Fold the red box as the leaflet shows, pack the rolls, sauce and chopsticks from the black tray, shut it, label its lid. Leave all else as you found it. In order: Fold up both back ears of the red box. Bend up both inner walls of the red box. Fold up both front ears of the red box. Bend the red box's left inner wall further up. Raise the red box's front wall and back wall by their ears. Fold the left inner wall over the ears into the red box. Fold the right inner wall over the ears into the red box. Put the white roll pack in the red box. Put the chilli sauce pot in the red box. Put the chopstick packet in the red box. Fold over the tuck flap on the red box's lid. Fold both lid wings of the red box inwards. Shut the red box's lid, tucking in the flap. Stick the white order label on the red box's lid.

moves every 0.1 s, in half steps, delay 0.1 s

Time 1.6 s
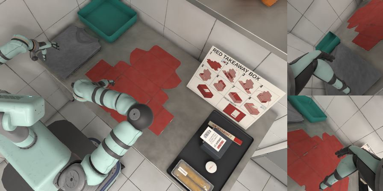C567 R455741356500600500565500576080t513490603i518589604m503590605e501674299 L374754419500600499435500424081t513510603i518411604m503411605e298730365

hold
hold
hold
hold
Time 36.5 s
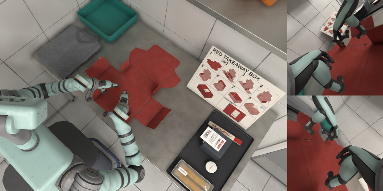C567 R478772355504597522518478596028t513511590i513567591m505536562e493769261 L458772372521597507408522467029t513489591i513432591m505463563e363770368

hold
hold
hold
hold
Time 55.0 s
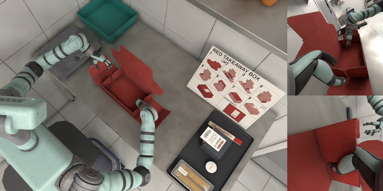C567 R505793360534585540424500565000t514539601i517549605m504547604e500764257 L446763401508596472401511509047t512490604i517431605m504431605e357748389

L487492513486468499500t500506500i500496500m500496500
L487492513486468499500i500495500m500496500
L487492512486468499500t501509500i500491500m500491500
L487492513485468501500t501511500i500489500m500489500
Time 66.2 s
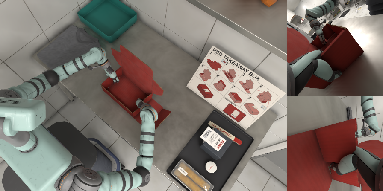C567 R505793359534585540424500565000t513539601i517549605m504547604e500764258 L457793397504600498424505565007t512471603i518453604m504449604e377756381

Lt501492498m500499500
hold
Lt501492498i500501500
R500510500t502517491i500484492 L498528500t502487496i499504499m500501500
R497504503t502516492i500484493 L498524500501500504500t503481492i499509497m500503499
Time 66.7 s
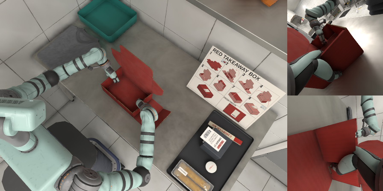C567 R505793359534585540424500565000t513539601i517549605m504547604e500764258 L457793397504600498424505565008t512471603i518453603m503448604e378756381

R495498505t502515492i500485493 L498520500504500509500t503480492i499509496
R495492505t502515493m500495498 L498516498508500512500t503479492i500511496m500504499
R495488505t501509496i500491497m500497499 L501512496510500512500
Rt500502500i500498500m500499500 L501508496508500512500
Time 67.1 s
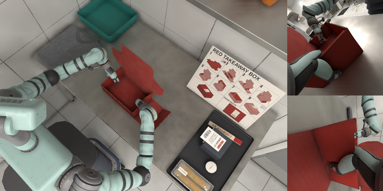C567 R505792360535584540424500565000t514539601i516549605m504547604e500764258 L457793397499600501424499565005t512469603i517453604m503451603e378755382

R497486497t500499500i500501500m500501500 L499506496507500508500
R493466492t500499500i500501500m500502500
R490442488t499498499i500501499m500502499
R487418485t499498499i500502499m500503499 L498506498500500502500
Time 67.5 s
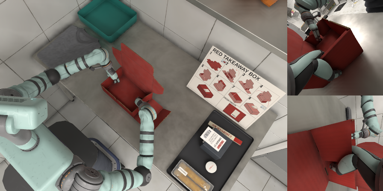C567 R504788360536584541424500565001t514536602i517551606m504548604e501764257 L457793397494600506424492565004t513469603i518453604m503451603e378754382

R488410481499502504500t499490501i500507500m500508500
R495422478497510512500t499482502i500513500m500513501e523474499
R503440478498518518500t500483502i501510500
R509466479497522522500t500488502i501506500m500507501
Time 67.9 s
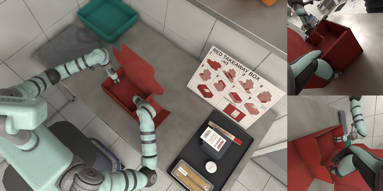C567 R502773357535585541426499567011t513531602i517555605m504554604e507757257 L457793397494600506424491565004t513469603i518453604m503451603e379754382

R512484482497524524500
R516492483498526526500
R516498485498526526500t500497500i500503500m500503500
R516498485496526526500t500493500i500507500m500507500
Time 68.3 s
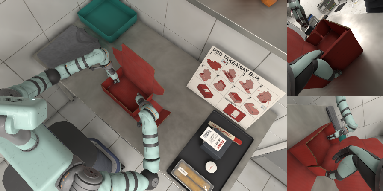C567 R504766352525591533442487580035t513516604i518563605m504563605e509756253 L458793397494600506424491565004t513469603i518453604m503451603e379754382

R514500485496526526500t500496500i500503500m500503500
R514500485499526524500t500494500i500505500m500506500
R516500485499526524500t500497500i500502500m500503500
R516500485496526526500t500495500i500505500m500505500e494508489
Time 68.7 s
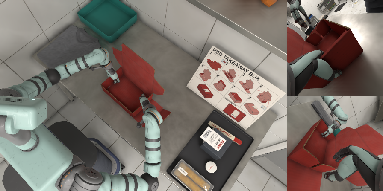C567 R507766348512595528462479590045t513510604i518569605m504568605e508757249 L457793397494600506424491565004t513469603i518453604m503451603e379754382

R513500487496526526500t500497500i500503500
R513502487497526524500t500496500i500504500m500504500
R516500485497526524500t500496500i500503500
R516500485498526526500i500503500m500503500
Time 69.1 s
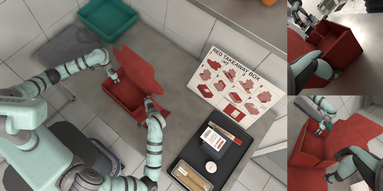C567 R510767345498597524485476596055t512506605i518573605m504573605e507758246 L458793397494600506424491565004t513469603i518453604m503451603e379754382

R514500485498526526500t500496500i500503500m500503500
R514500485497526524500t500496500i500504500m500504500
R516500485497526524500t500496500i500504500m500504500
R516502485498526526500t500492500i500508500m500508500
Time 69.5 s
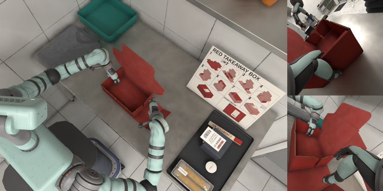C567 R513767342484596524509477597063t512501605i518577605m504577605e507758242 L458793397494600506424491565004t513469603i518453604m503451603e379754382

R516502483498526526500e490508488
R516504481497524524500
R519504480497524524500
R521506478497526524500
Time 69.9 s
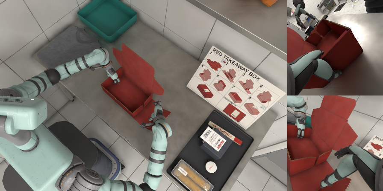C567 R516768338471592527532483593079t512493604i518585605m504585605e505759239 L458793397494600506424491565004t513469603i518453604m503451603e379754382

R524506477497526524500
R527510471498526526500
R537518463499524524500
R550530451498518518500e488504469
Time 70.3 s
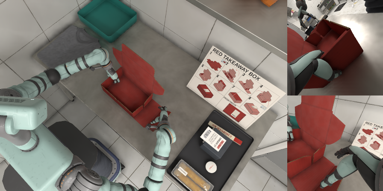C567 R521770333459585533552492585079t512493604i518585605m504585605e504759233 L458793397494600506424491565004t513469603i518453604m503451603e379754382

R555534446498510510500e488504473
R547532455499504504500
R534524468
hold
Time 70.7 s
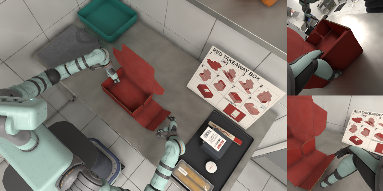C567 R532777323454581536560499580079t512493604i518585605m504585605e502760227 L458793397494600506424491565004t513469603i518453604m503451603e379754382

R503500497
hold
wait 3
R498496502
R497498503
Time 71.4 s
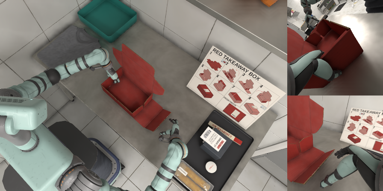C567 R534779320454582536560499580079t512493604i518585605m504585605e502760226 L458793397494600506424491565004t513469603i518453604m503451603e379754382

hold
hold
R496520499500502500500
R494546501
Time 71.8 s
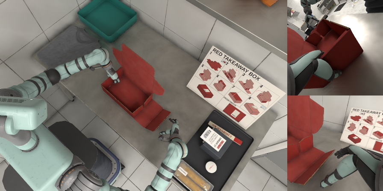C567 R534779321454582536560499580079t512493604i518585605m504585605e502760226 L458793397494600506424491565004t513469603i518453604m503451603e379754382

R486556507
R476556515
R468538524
R462518533500502498500e479524522
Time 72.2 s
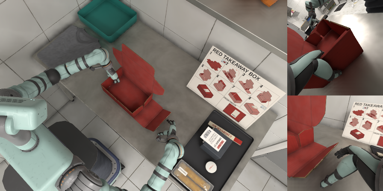C567 R531790323455581536561499580079t512493604i518585605m504585605e497765228 L458793397494600506424491565004t513469603i518453604m503451603e379754382

R462504535503502497500e477524522
R467496530508502493500
R475492519517504487500
R483490511527504481500
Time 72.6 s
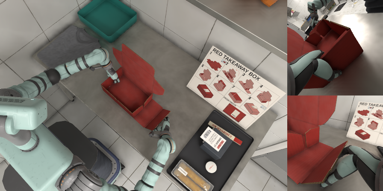C567 R525793329456582538561496579079t512493604i518585605m504585605e492770232 L458793397494600506424491565004t513469603i518453604m503451603e379754382

R488488508531502480500
R488490510533502481500t500501500i500499500
R485490513533506481500m500499500
R484488515533508481500
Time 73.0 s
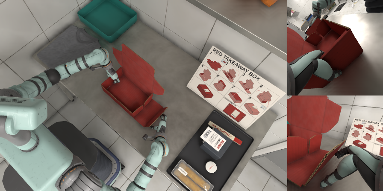C567 R522791332468578554561473574079t512493604i517585605m504585605e481775230 L458793397494600506424491565004t513469603i518453604m503451603e379754382

R482488518528514484500i502500500
R479486522525522487500t500501500i502499500e422528528
R474480523517522489500m500499500
R474474523508520493500t500503500i501497500m500497500e434518541
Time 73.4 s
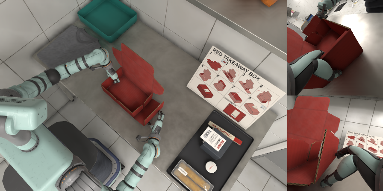C567 R519788337487565575563447557077t513495604i517584605m504584605e467781233 L458793397494600506424492565004t513469603i518453604m503451603e379754382

R476466523499512494500t500505501i501496501m500498500e461510537
R478464524492502490500t500516501i501489501m500495500e487506530
R478464526487496487500t501528500i500481501m500490500e509502524
R473468529481490486500t503539494i500474499m500486499e526498522
